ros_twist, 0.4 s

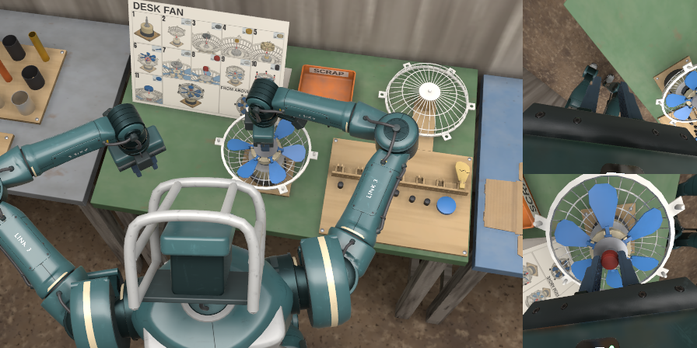R 469 -160 155, 1 0 -100, -98 21 -1, 27. L 407 126 229, 1 1 -100, 33 -94 0, 29. Base. Camera -296 -85 1574, 43 -3 -90, -15 -99 -4

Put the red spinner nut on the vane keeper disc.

right_twist: {linear: {x: 0.000, y: 0.000, z: 0.000}, angular: {x: 0.00, y: -0.01, z: -0.11}}
right_gripper: {position: 0.001}
left_twist: {linear: {x: 0.000, y: 0.000, z: 0.000}, angular: {x: 0.00, y: 0.00, z: 0.00}}
left_gripper: {position: 0.029}
cmd_vel: {linear: {x: 0.000, y: 0.000}, angular: {z: 0.000}}
